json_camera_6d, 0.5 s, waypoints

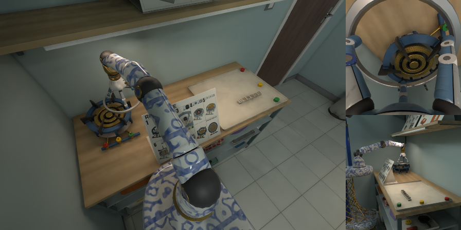R -299 -98 872, -1 64 77, -51 65 -55, 142, tips 0 -94 137, 80 46 143, -78 45 145. Base. Camera 1601, 0 -61 -79
{"arm": {"position": [-0.299, -0.098, 0.872], "rotation": [0.858, 0.402, -0.321, -0.514, 0.655, -0.554], "gripper": 0.142, "thumb": [0.000, -0.094, 0.137], "index": [0.080, 0.046, 0.143], "middle": [-0.078, 0.045, 0.145]}, "base": [0.000, 0.000, 0.000]}

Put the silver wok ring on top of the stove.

{"arm": {"position": [-0.298, -0.099, 0.869], "rotation": [0.858, 0.402, -0.321, -0.514, 0.655, -0.554], "gripper": 0.142, "thumb": [0.000, -0.115, 0.123], "index": [0.097, 0.057, 0.118], "middle": [-0.096, 0.057, 0.118]}, "base": [0.001, 0.012, 0.000]}
